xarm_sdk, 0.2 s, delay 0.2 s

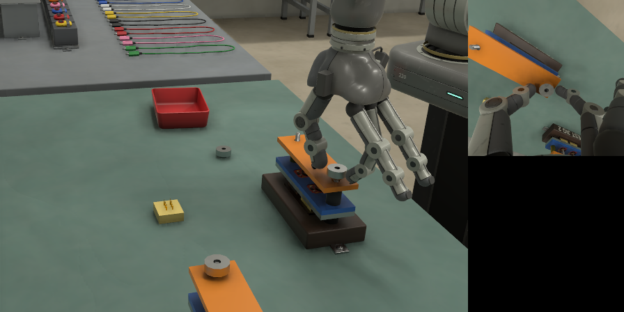R 527 160 130, 0 0 -100, -19 98 0, 37, tips 0 -32 176, 30 125 156, 0 29 178, -30 125 157. Camera 1179 768 552, -54 -72 -43, -81 58 5
arm.set_servo_cartesian([526.9, 159.6, 129.9, 179.9, -0.1, -169.1])
arm.set_gripper_position(207)
arm.move_thumb(0.0, -31.6, 175.6)
arm.move_index(30.3, 125.1, 156.4)
arm.move_middle(0.0, 28.7, 177.8)
arm.move_ring(-30.3, 124.6, 157.0)

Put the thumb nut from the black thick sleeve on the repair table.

arm.set_servo_cartesian([527.0, 159.5, 129.9, 179.9, -0.1, -167.6])
arm.set_gripper_position(154)
arm.move_thumb(0.0, -26.3, 175.6)
arm.move_index(30.3, 125.9, 155.9)
arm.move_middle(0.0, 23.2, 177.8)
arm.move_ring(-30.3, 124.1, 156.9)
